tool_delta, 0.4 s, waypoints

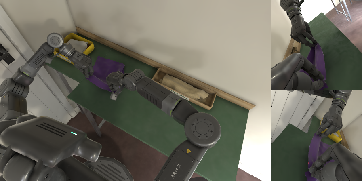R -89 695 436, -9 99 8, -76 -12 64, 0, tips 13 41 125, 23 45 124, 7 54 127, -10 43 56, -22 42 51. L -237 696 523, 12 99 -4, -92 13 36, 0, tips 15 -38 125, 24 -50 126, 6 -54 126, -10 -43 56, -22 -42 51. Base. Camera 775, 3 85 52, 100 -4 0

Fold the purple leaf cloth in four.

R510485455492499505500t503520492i498496499m499488494r500500500l500500500 L516483460508499494500t502479492i497510496m499510495r499500500l501501500 B500500500
